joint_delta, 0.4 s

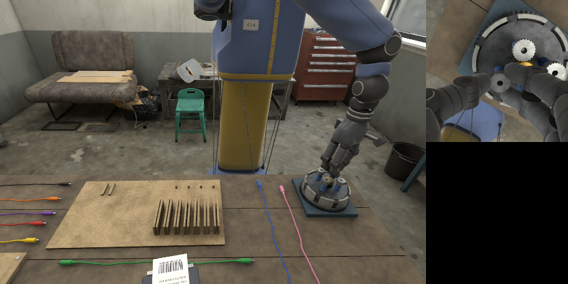R joints 111 -5 -125 96 -52 16 -110, 686 199 119, 1 1 -100, 50 -86 -1, 11, tips 0 -17 177, 15 17 178, -15 16 178. Torso joints 732. Base. Camera 1228 -190 579, -82 -1 -57, -2 100 1

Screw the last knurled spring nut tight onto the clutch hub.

R450525565486414463931489t500508497i500492497m500495498 B500500500
